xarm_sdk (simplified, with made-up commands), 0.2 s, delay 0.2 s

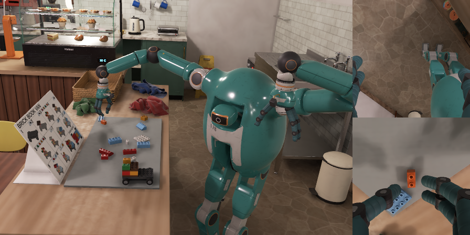R 302 -702 83, 0 1 -100, 99 15 1, 27, tips 0 -23 146, 12 22 146, -12 22 146. L 286 319 340, 0 0 -100, 0 -100 0, 126, tips 0 75 145, 12 -74 147, -12 -74 147. Base. Camera 1292 769 807, -68 -62 -39, -69 72 5
right.set_servo_cartesian([301.6, -702.0, 83.5, 179.6, -0.4, 98.6])
right.set_gripper_position(185)
right.move_thumb(0.0, -22.7, 145.5)
right.move_index(11.5, 21.6, 146.2)
right.move_middle(-11.5, 21.9, 146.4)
left.set_servo_cartesian([285.5, 319.2, 340.1, 179.8, 0.0, 0.1])
left.set_gripper_position(850)
left.move_thumb(0.0, 75.1, 145.4)
left.move_index(11.5, -74.0, 146.6)
left.move_middle(-11.5, -74.0, 146.6)
base.move(0.0, 0.0, 0.0)

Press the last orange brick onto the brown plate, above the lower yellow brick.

right.set_servo_cartesian([300.2, -707.6, 82.5, 179.8, -0.1, 98.6])
right.set_gripper_position(189)
right.move_thumb(0.0, -23.3, 145.6)
right.move_middle(-11.5, 22.3, 146.4)
left.set_servo_cartesian([285.9, 319.3, 340.1, 179.8, 0.0, 0.1])
base.move(0.2, 0.1, 0.0)
